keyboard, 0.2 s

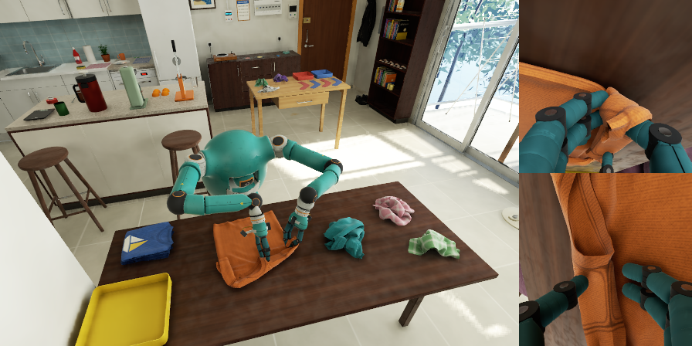R -15 925 710, 17 84 -51, -29 54 79, 34, tips 0 -26 145, 12 25 146, -12 25 147. L 92 925 772, -34 89 -32, 60 -6 -80, 0, tips 0 8 147, 12 -5 148, -12 -5 148. Base. Camera 959, -3 58 82, 100 5 0

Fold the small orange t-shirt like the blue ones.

R> d2 f1 s7
